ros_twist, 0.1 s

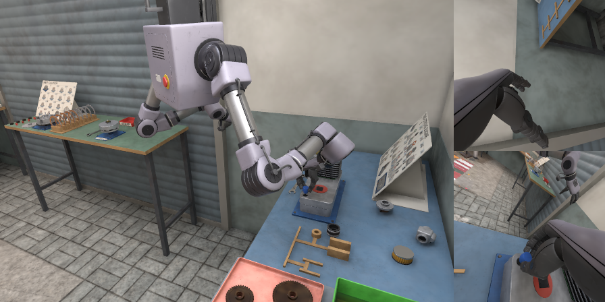R 306 -304 112, 0 2 -100, -15 99 2, 16, tips 15 29 124, 22 61 125, 5 59 126, -12 43 56, -28 40 51. L 344 282 170, 24 63 -74, -96 26 -8, 96, tips 15 12 123, 26 -105 124, 5 -106 125, -16 -106 122, -40 -102 103. Base. Camera -389 -987 707, 43 80 -42, 87 -50 -6

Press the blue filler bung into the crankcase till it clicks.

right_twist: {linear: {x: 0.000, y: -0.001, z: -0.027}, angular: {x: 0.00, y: -0.03, z: 0.00}}
right_gripper: {position: 0.001}
right_thumb: {thumb_x: 0.000, thumb_y: 0.000, thumb_z: 0.000}
right_index: {index_x: 0.000, index_y: 0.000, index_z: 0.000}
right_middle: {middle_x: 0.000, middle_y: 0.000, middle_z: 0.000}
right_ring: {ring_x: 0.000, ring_y: 0.000, ring_z: 0.000}
right_little: {little_x: 0.000, little_y: 0.000, little_z: 0.000}
left_twist: {linear: {x: 0.000, y: 0.000, z: 0.000}, angular: {x: 0.00, y: 0.00, z: 0.00}}
left_gripper: {position: 0.096}
left_thumb: {thumb_x: 0.000, thumb_y: 0.000, thumb_z: 0.000}
left_index: {index_x: 0.000, index_y: 0.000, index_z: 0.000}
left_middle: {middle_x: 0.000, middle_y: 0.000, middle_z: 0.000}
left_ring: {ring_x: 0.000, ring_y: 0.000, ring_z: 0.000}
left_little: {little_x: 0.000, little_y: 0.000, little_z: 0.000}
cmd_vel: {linear: {x: 0.000, y: 0.000}, angular: {z: 0.00}}
